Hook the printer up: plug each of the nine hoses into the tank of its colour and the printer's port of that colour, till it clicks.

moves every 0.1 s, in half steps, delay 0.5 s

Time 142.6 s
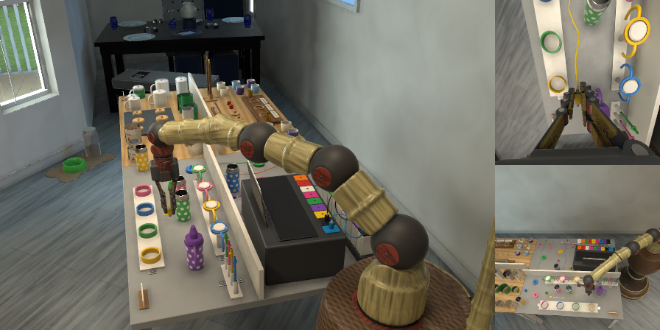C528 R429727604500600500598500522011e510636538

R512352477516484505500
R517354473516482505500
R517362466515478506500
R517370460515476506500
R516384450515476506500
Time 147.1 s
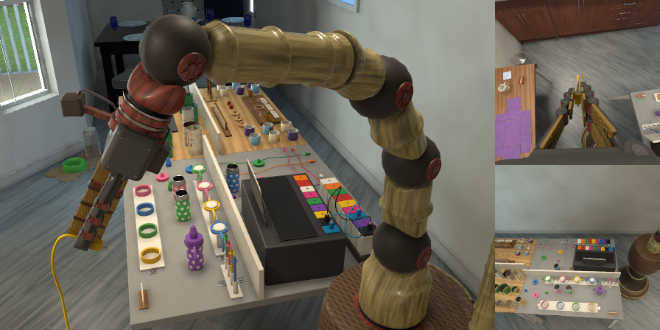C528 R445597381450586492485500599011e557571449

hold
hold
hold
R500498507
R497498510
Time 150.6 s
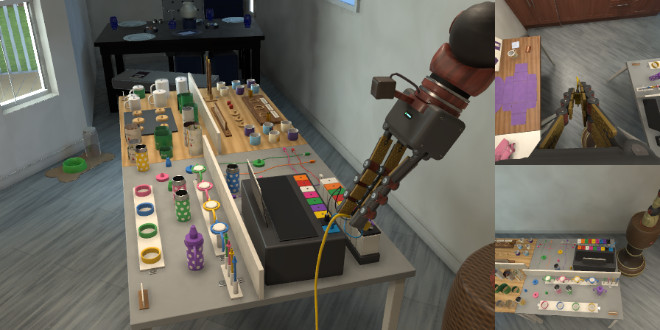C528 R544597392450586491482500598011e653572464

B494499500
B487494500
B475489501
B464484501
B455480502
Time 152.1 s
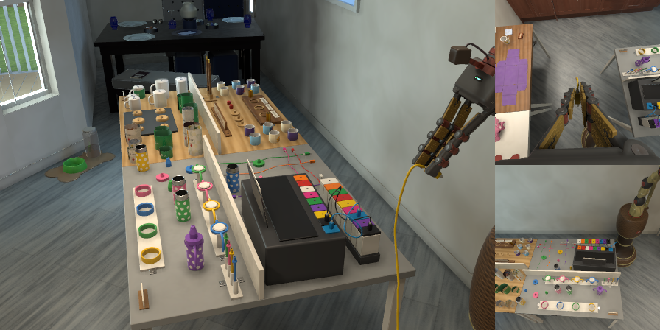C528 R584597439450586491481500598011e691572508

B481492501
B492496500
B498497500
B499494500
B497490500
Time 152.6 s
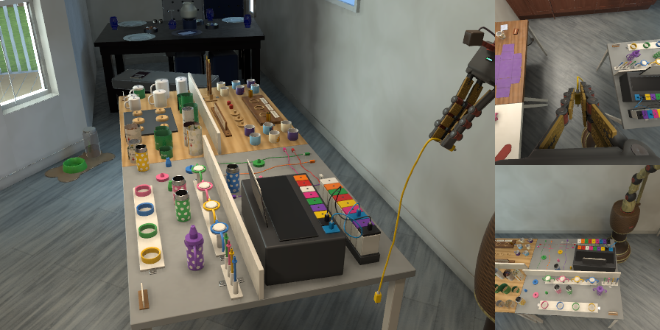C528 R595597457451586490480500598011e702572529

B495485500
B493481501
B491477501
B490473501
B489469501
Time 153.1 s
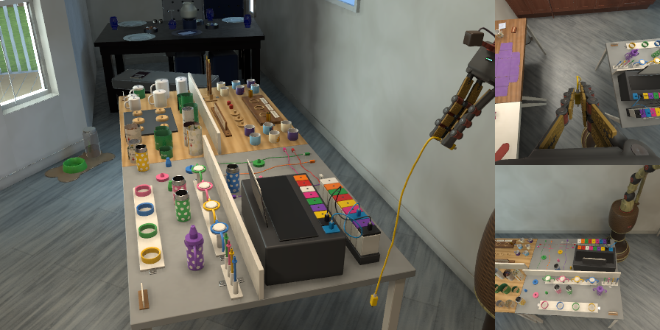C528 R595598460451586491480499598011e703572534

B487465501
B486462501
B485458501
B484455501
B482451501
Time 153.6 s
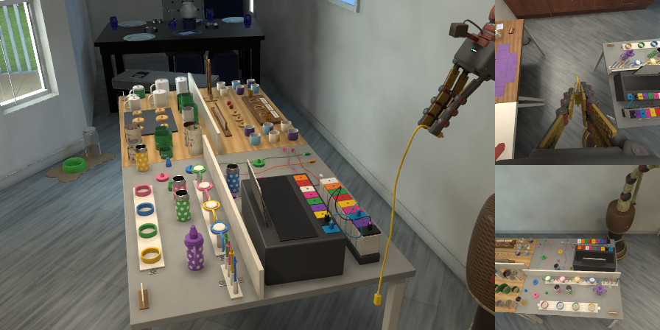C528 R592597473451586490480500598011e700572547

B481449501
B480446501
B480444502
B479442502
B478441502
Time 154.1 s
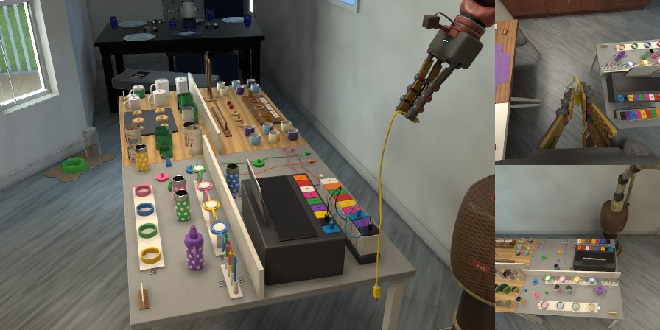C528 R586597494451586490480500598011e693572569

B478439501
B477437501
B477436502
B476436502
B477435502
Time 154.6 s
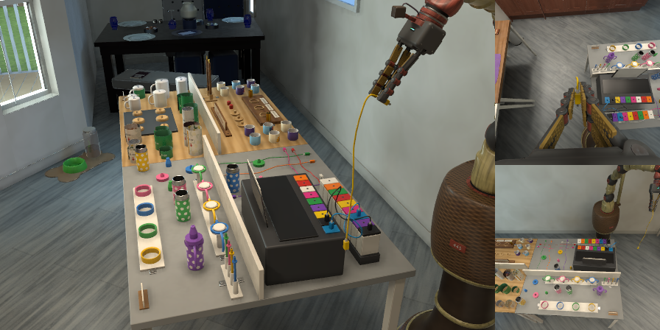C528 R576597526451586490479500598011e684572598

B476435501
B477435502
B477436502
B477437502
B477438501
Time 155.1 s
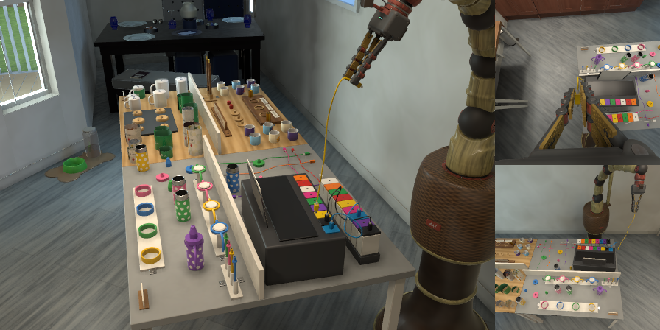C528 R567597555451586489479500598011e674572631

B478439501
B479441502
B479443502
B479445501
B480447501
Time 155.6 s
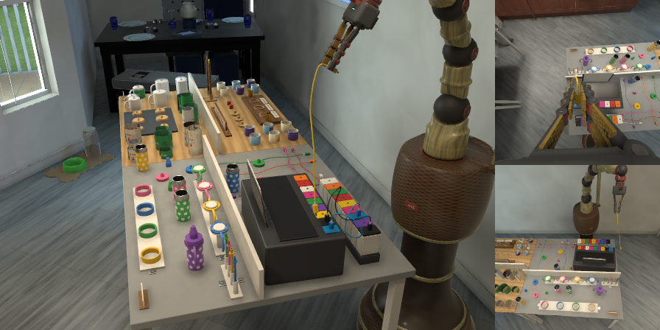C528 R557597587451586489478500598011e664572663

B482450501
B483453502
B484456501
B485459501
B487463501
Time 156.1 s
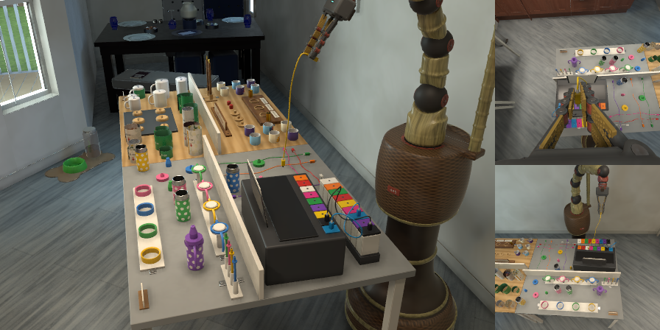C528 R548597616451586489477500597011e654572693

B488466501
B489470501
B490474501
B492478501
B494482500
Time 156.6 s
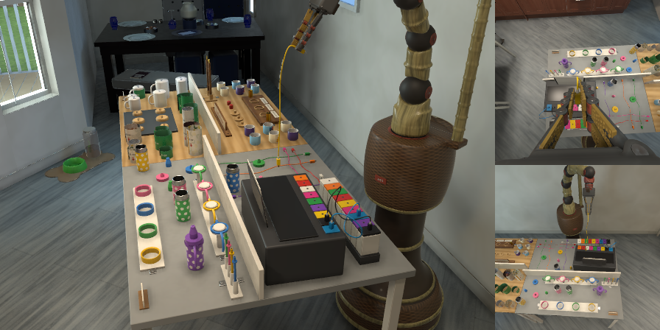C528 R541597638451586489477500597011e647572715

B495487500
B497491500
hold
hold
hold
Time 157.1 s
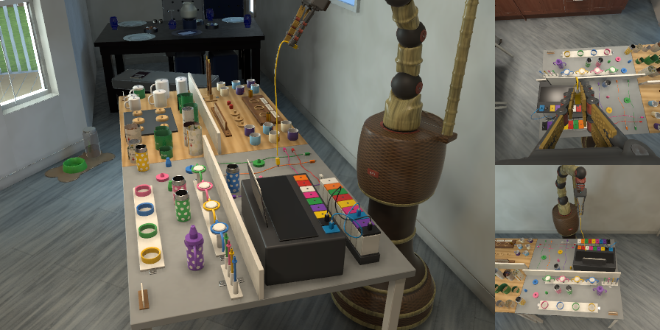C528 R537597652451586488477500597011e643572728

hold
hold
hold
hold
hold
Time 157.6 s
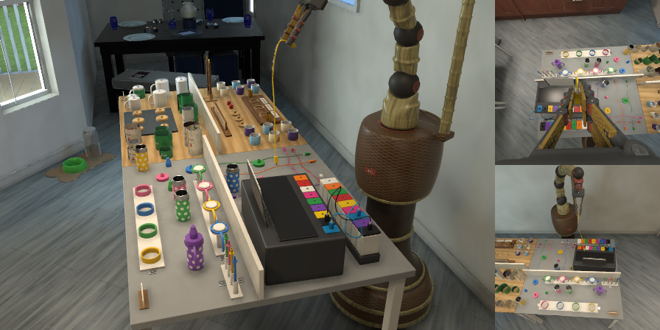C528 R536597653451586489477500597011e642572730

hold
hold
hold
hold
hold
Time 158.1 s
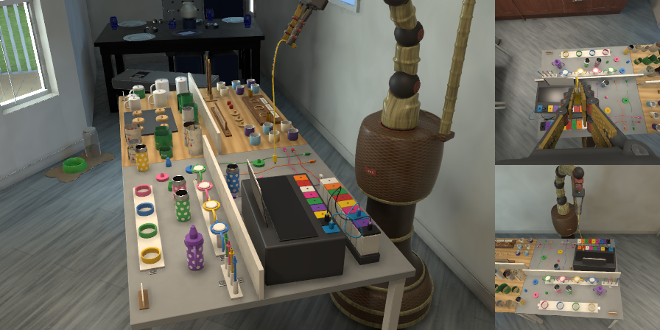C528 R536597653451586488477500597011e642572730

hold
hold
hold
hold
hold
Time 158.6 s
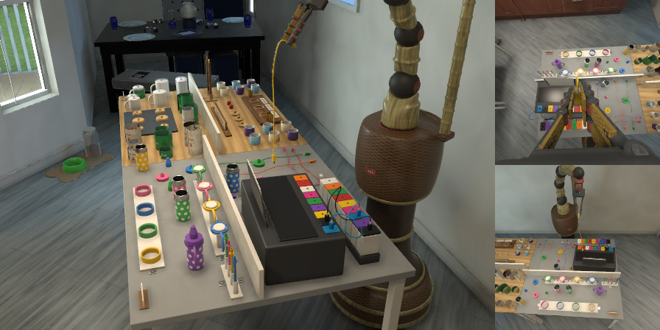C528 R536597653451586489477500597011e642572730

hold
hold
hold
hold
hold
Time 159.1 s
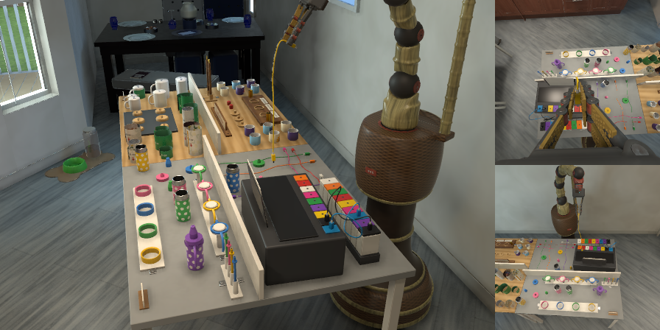C528 R536597653451586489477500597011e642572730

hold
hold
hold
hold
hold
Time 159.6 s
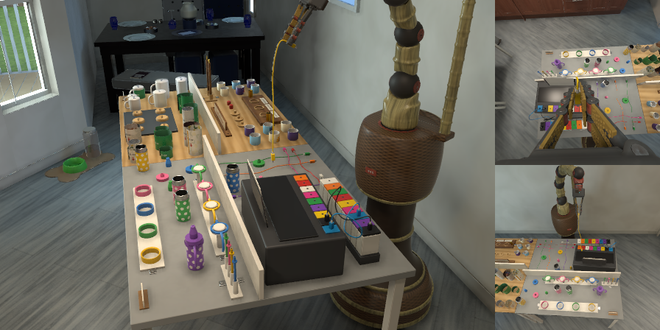C528 R536597653451586489477500597011e642572730

hold
hold
hold
hold
hold
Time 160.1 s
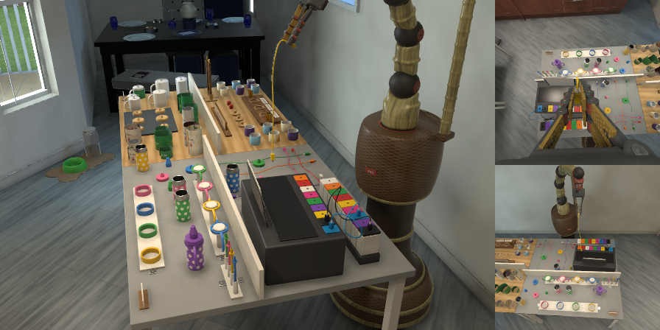C528 R536597653451586489477500597011e642572730

hold
R502500504499500504500
R503504502497500510500
R506512502496500519500
R506518502493500527500
R507530500493498534500
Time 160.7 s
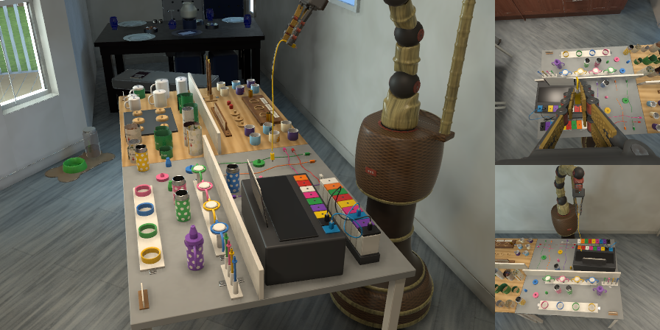C528 R536597653451586489477500597011e642572730

R508536496492498539500
R507542493492498539500
R506544492490498537500
R506546492490498537500
R507546493490500537500
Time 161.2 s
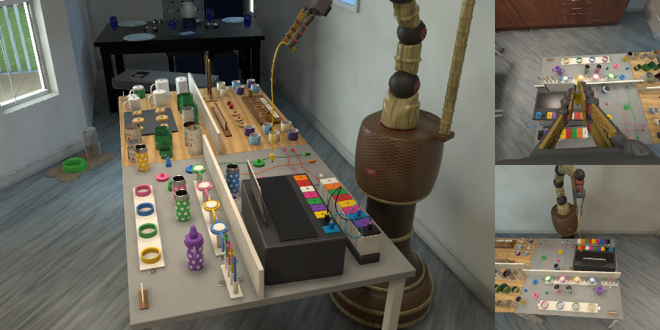C528 R537602652436575485477499597011e652570738

R507544493492500539500
R506544492492498539500
R506544492492498539500
R505542494490498537500
R504534495490498537500
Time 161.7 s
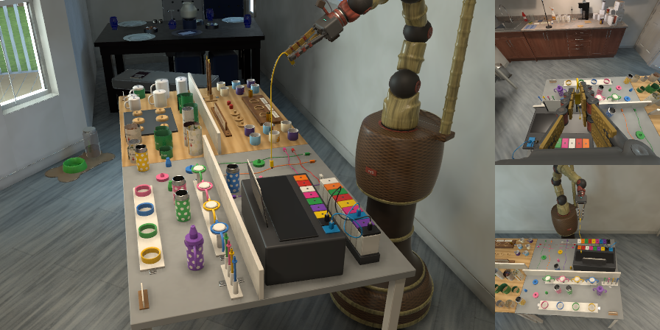C528 R539613650415548480477499597011e662574747

R502526497491498533500
R501518498492500524500
R502508501495500516500
R500500503
hold
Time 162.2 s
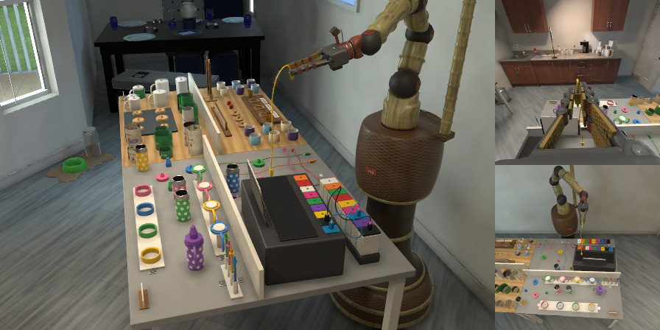C528 R540624647405520477476499597011e664588747

hold
hold
R499498504
hold
hold
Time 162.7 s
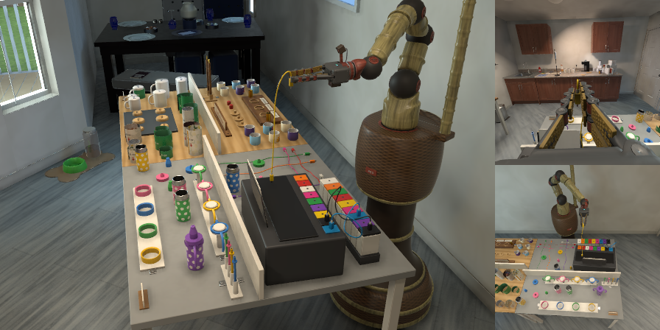C528 R540628646403503476476499597011e663594746

R506514478
R515532449
R521552424
R521560416
R522568419
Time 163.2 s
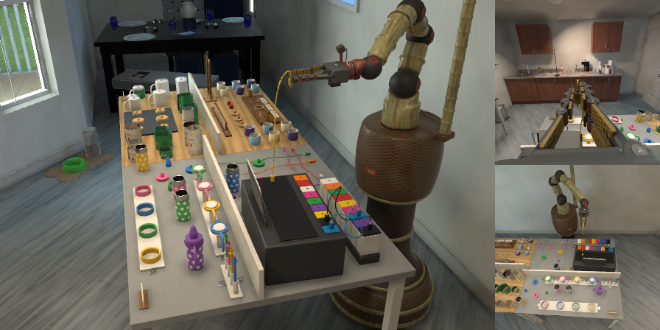C528 R540628646403504476476499597011e663594746

R525574429
R531580441
R539582457
R559572484
R581558512
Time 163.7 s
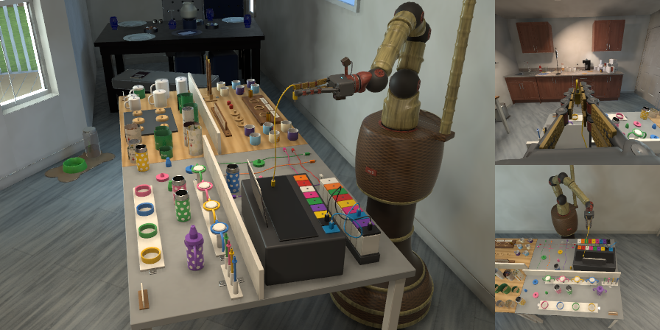C528 R545642628403504477477499597011e657599731

R595544537
R596538548
R590546543
R582562533
R576576525
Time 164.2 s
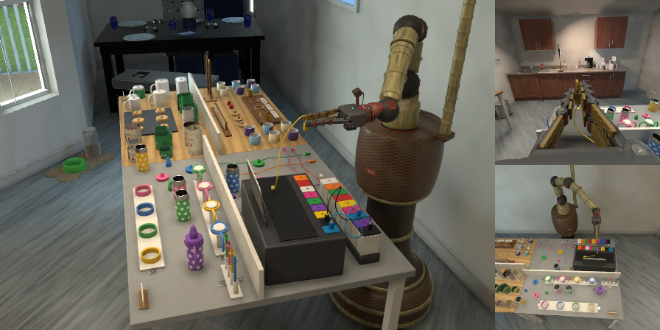C528 R557662619403503476476499597011e657606721

R569584521500500500500
R561590517
R553594516
R542600513
R533606509
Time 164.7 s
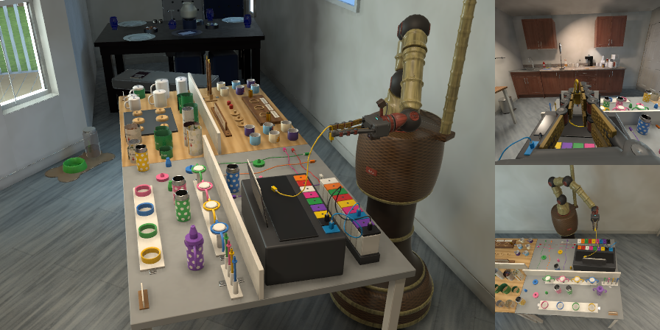C528 R578674627403503475475499597011e664608725

R522608506
R515608506
R508604506
R504598505
R502580504
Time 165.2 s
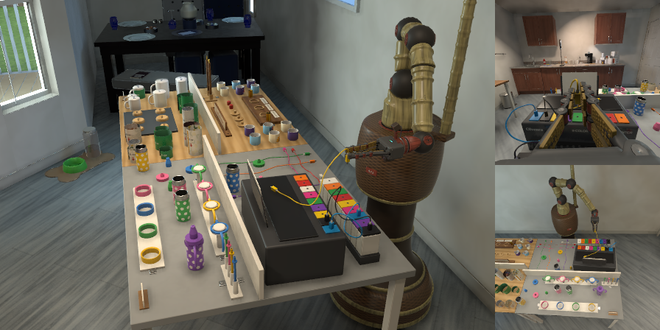C528 R592699630403503476476499597011e667619715

R502560504
R502532504
hold
hold
hold
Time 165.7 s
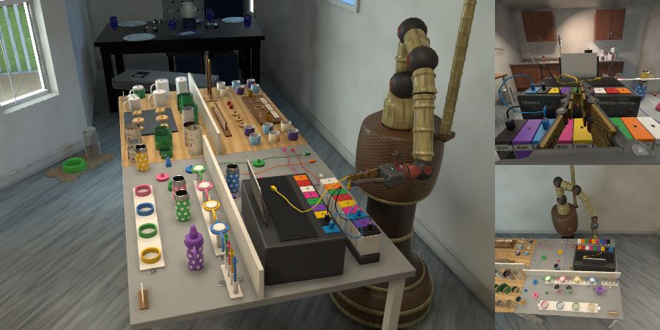C528 R595727631403503476476499597011e666636702

hold
R499496502
R499496502
R497496500
hold
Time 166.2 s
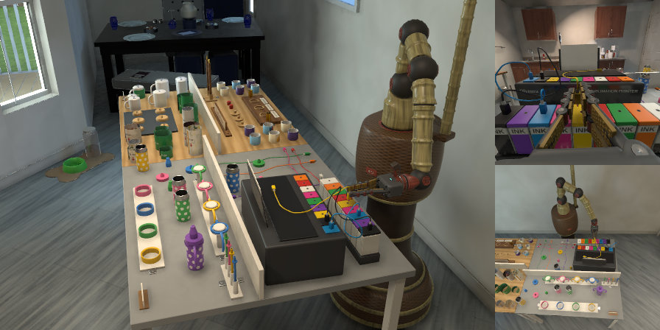C528 R595733631403504475475499597011e666639700

Re494470436
hold
hold
R502496504
R503498507
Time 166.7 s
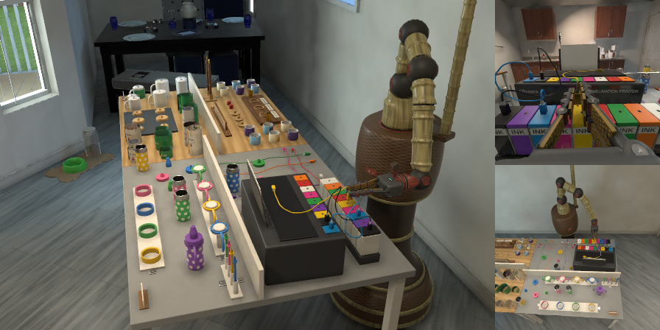C528 R595733631403503475475499597011e666639700

R503500510
R503502512
R503502512
R502500511
R501502508
R501504506
R499508504
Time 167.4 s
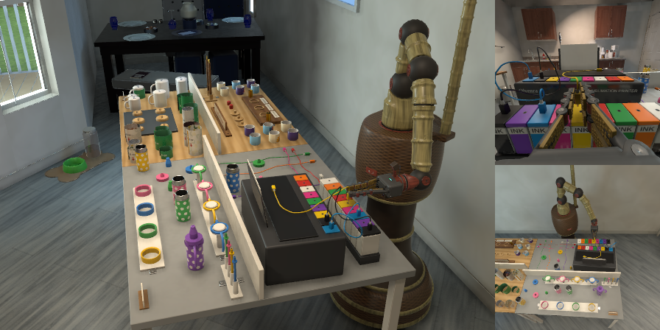C528 R596734632403503475475499597011e666639700

R500506503
R500506503
R500506503500500497500
R499508504
R500510503501500496500
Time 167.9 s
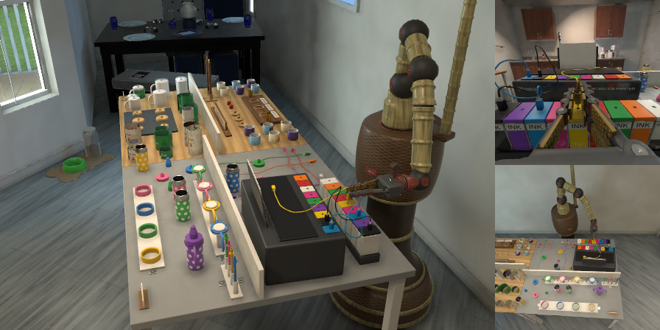C528 R596735633403503475475499597011e666640699

R500512503
R500514503
R500518503501498496500
R500520503
R500524503
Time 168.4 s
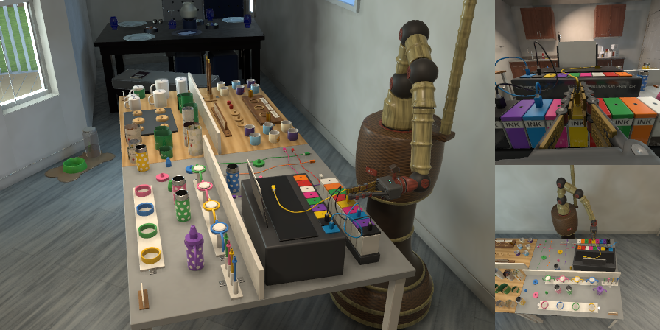C528 R595737633403504476476499597011e666642698

R500526503
R500524503
R500530503
R499534504
R498500499500500500500
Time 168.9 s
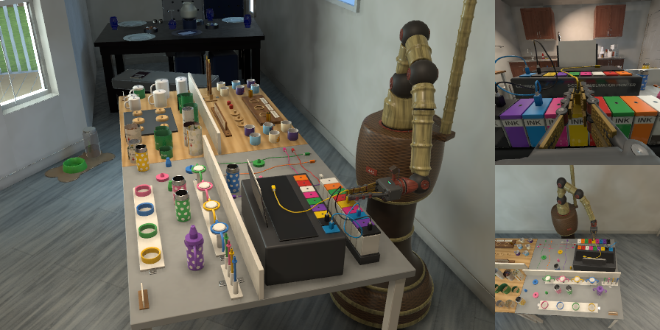C528 R595739633403503476476499597011e666643697

hold
hold
hold
hold
hold
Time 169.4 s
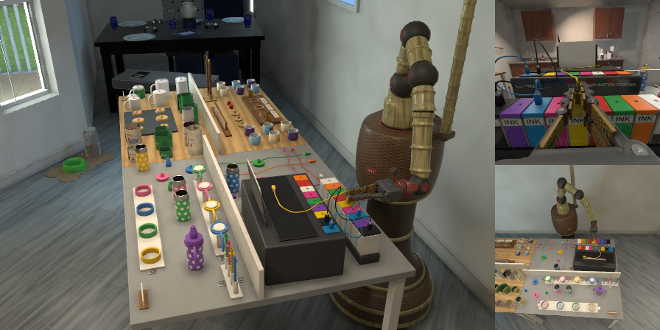C528 R595739633403501476476499597011e666645696

R500496503500500500500
hold
hold
hold
hold
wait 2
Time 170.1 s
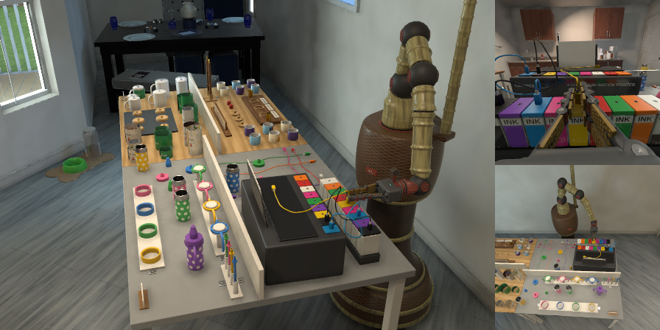C528 R595739633403502477477498597011e666644696

hold
hold
R500496503500500500513
hold
hold
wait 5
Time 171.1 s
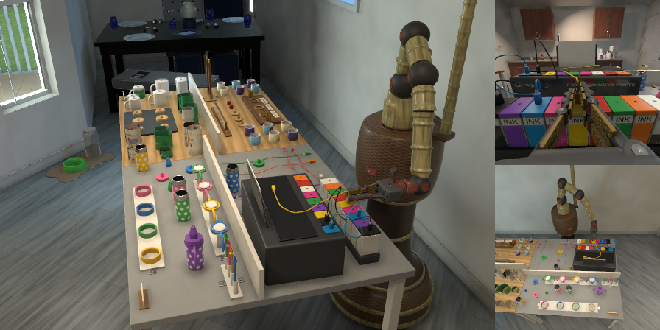C528 R595739633403502477477498597016e666644697

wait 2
R501496506498498499500
R503496507
hold
R502496501
hold
R503494502498500499504
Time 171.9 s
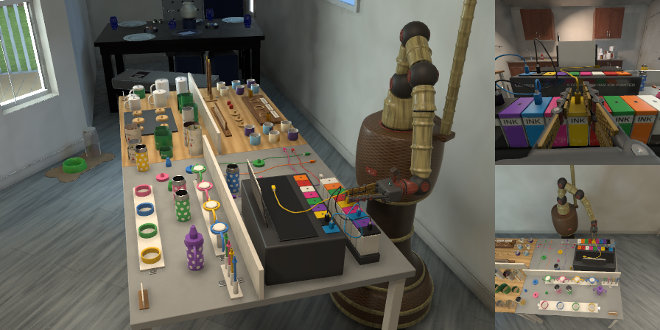C528 R596739633403503476476498597024e666644697

R518472506
R534446507500500497500
R533422509504502481500
R520412507509502460500
R505412506513504445500
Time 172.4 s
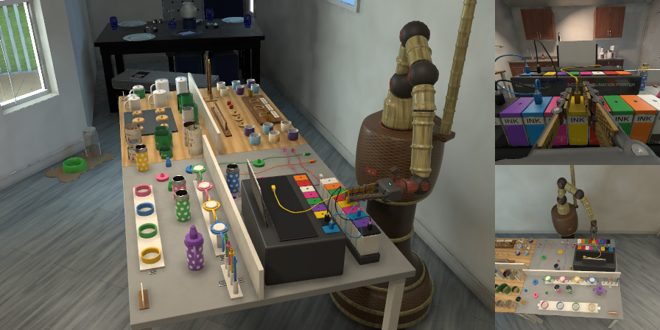C528 R596739633403503476476499597024e666643697

R494424508515506439500
R482434504513516435500
R472440497510528435500
R465452494505542439500
R460464493500552446500
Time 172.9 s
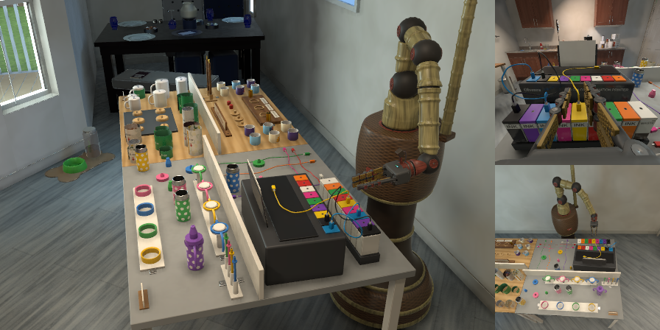C528 R602720635408532478477499597028e669618711

R458472497495560452500
R458478499492566457500
R462482502488568462500
R463486503485568467500
R464488506482568470500
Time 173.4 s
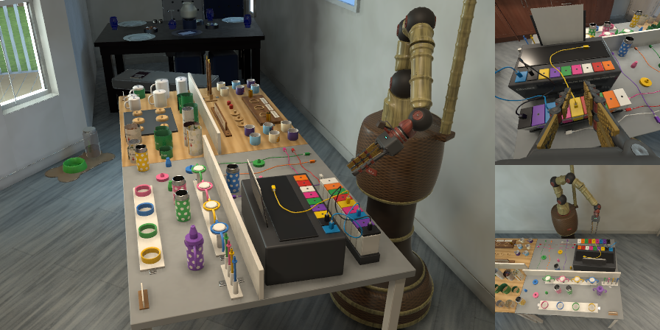C528 R594708634434575505508500600028e661597715

R465492507480568473500
R465492507475568477500
R466494510472568480500
R466492510469568482500
R467496511468568486500
